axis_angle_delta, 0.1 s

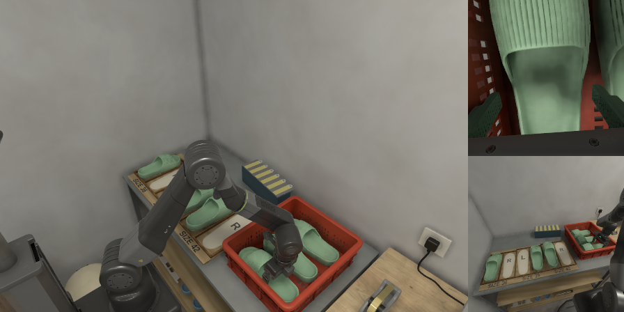R 482 -256 68, -1 17 -99, 100 -1 -1, 108. Base. Camera -20 -688 1034, 51 65 -56, 78 -63 -3

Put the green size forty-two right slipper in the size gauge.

position: 0.2 0.0 -1.8; rotation: -0.28 -0.51 0.81 0.5
base: 0.0 0.0 0.0
